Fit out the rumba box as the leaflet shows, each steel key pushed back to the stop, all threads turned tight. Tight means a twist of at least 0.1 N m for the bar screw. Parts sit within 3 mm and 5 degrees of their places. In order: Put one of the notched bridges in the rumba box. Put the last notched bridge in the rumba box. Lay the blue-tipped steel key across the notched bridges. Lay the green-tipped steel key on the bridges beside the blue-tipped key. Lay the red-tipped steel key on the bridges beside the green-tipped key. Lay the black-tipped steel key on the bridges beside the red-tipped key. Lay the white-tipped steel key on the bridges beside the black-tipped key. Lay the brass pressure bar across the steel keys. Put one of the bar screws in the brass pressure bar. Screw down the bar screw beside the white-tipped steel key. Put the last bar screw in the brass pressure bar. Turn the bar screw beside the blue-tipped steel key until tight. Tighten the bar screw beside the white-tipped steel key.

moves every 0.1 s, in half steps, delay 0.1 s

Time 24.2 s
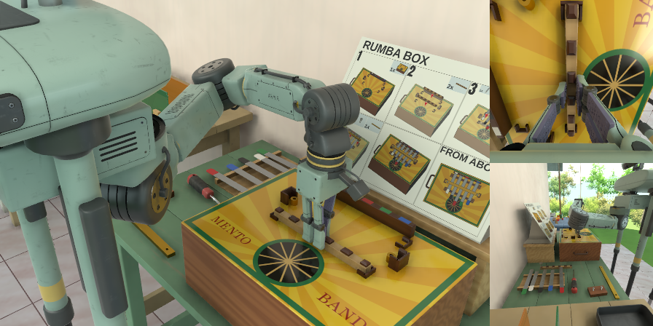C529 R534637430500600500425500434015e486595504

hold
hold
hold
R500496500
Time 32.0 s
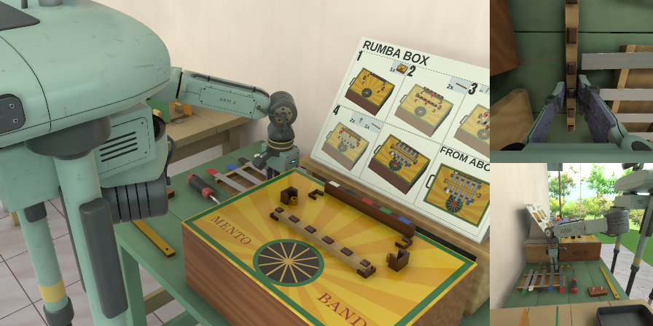C529 R521677519500600500434500575018e434593507

hold
hold
hold
hold
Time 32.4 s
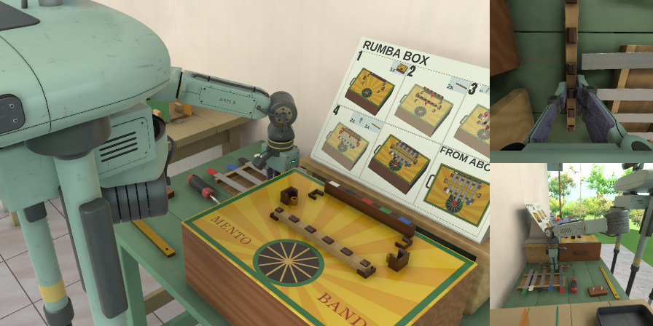C529 R521677519500600500434500575015e434593507

R500488500
R500470500e499478496
R500444500e498462492
R500422500
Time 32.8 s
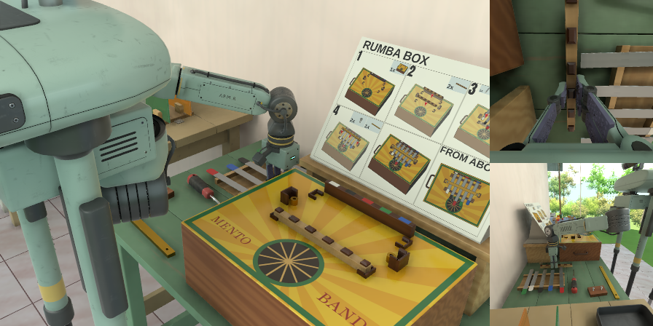C529 R521673519500600500434500575015e434591507

R502402499
R501384498e495442483
R502376493500494500500e496458487
R503370491500482500500e499470490
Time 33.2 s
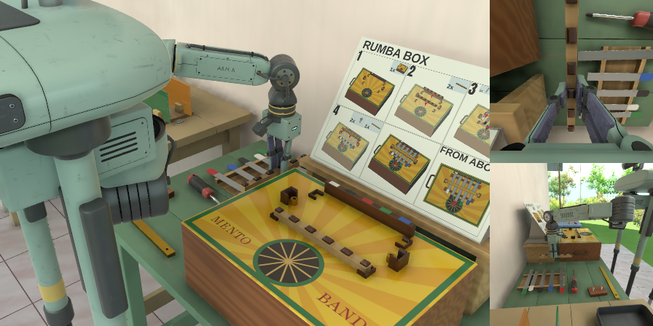C529 R521650519500600500433500574015e433581504

R506374486498468501500e511478495
R509374483499454502500e514468492
R513374475501446502500e520448483
R516378464500444500500e527454486
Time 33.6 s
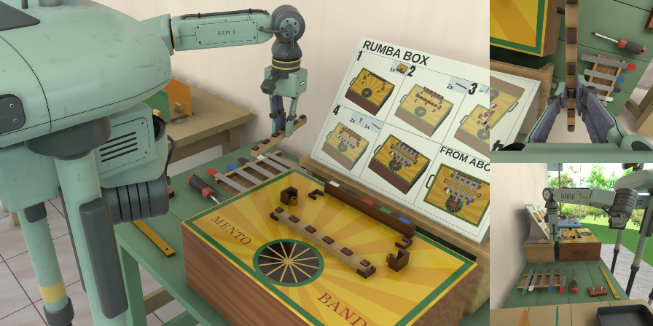C529 R523623515500600500416500554015e433574502

R521390452498444501500e531456486
R529408437498448501500e538462488
R535438423500450500500e541472492
R541476408500450500500e544490501
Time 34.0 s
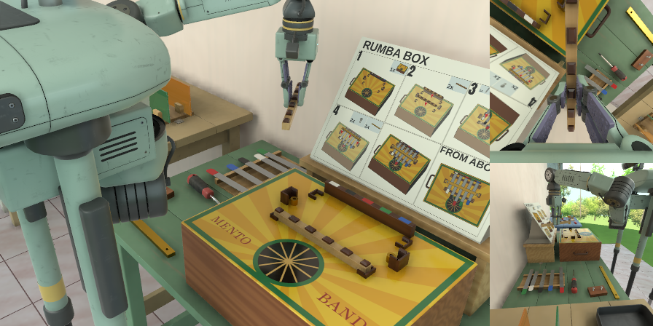C529 R528601504500600500401500517015e440564498

R545512401498450501500e549508510
R547538394498446501500e557520516
R547554394498444501500e563530516
R547558392499444498500e567520509
